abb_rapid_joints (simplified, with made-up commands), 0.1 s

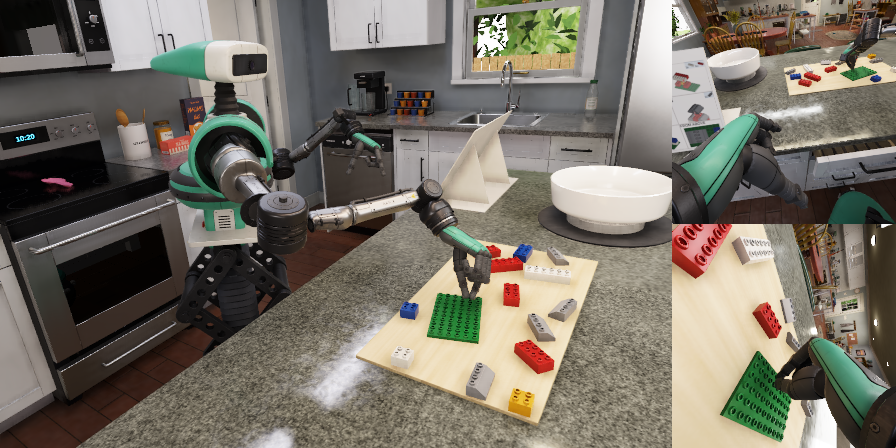R joints 46 72 -48 98 29 -86 45, 481 -525 969, -25 -43 -87, 86 -51 0, 0, tips 15 42 125, 16 54 126, 6 44 74, -10 40 66, -22 39 60. L joints 35 42 -19 119 79 -82 23, 422 96 1076, -26 -42 -87, -84 55 -1, 72, tips 15 12 123, 16 -106 124, 6 -43 75, -10 -40 67, -21 -39 59. Torso joints 312. Base. Camera 90 -1308 1468, 15 92 -36, 98 -18 -7
T_ROB_R: MoveAbsJ [45.6,71.5,-47.6,98.0,29.5,-85.5,44.7], v10, fine, tool0;
T_ROB_R: g_MoveTo 0.0;
T_ROB_R: Set_thumb [15.1,41.8,125.0];
T_ROB_R: Set_index [16.4,54.4,126.3];
T_ROB_R: Set_middle [6.2,43.7,74.4];
T_ROB_R: Set_ring [-9.8,40.1,66.1];
T_ROB_R: Set_little [-21.5,39.1,59.6];
T_ROB_L: MoveAbsJ [35.4,42.1,-19.4,119.0,78.7,-81.7,22.8], v10, fine, tool0;
T_ROB_L: g_MoveTo 71.8;
T_ROB_L: Set_thumb [15.1,12.3,123.0];
T_ROB_L: Set_index [15.5,-105.5,123.8];
T_ROB_L: Set_middle [5.9,-43.5,74.8];
T_ROB_L: Set_ring [-9.8,-39.6,66.6];
T_ROB_L: Set_little [-20.9,-38.5,59.3];
Set_torso [312.1];
Set_base [0.0,0.0,0.0];

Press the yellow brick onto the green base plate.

T_ROB_R: MoveAbsJ [46.2,71.8,-47.1,98.4,30.0,-86.4,44.0], v30, fine, tool0;
T_ROB_R: Set_thumb [15.1,31.3,125.0];
T_ROB_R: Set_index [15.9,62.8,126.2];
T_ROB_R: Set_middle [6.2,43.2,74.3];
T_ROB_R: Set_ring [-9.9,40.9,66.1];
T_ROB_R: Set_little [-20.9,39.1,59.0];
T_ROB_L: Set_thumb [15.0,12.0,123.1];
T_ROB_L: Set_index [15.7,-105.7,124.2];
T_ROB_L: Set_middle [5.8,-43.5,74.7];
T_ROB_L: Set_ring [-9.8,-39.7,66.3];
T_ROB_L: Set_little [-21.5,-38.4,59.8];
Set_base [0.0,-0.1,0.0];
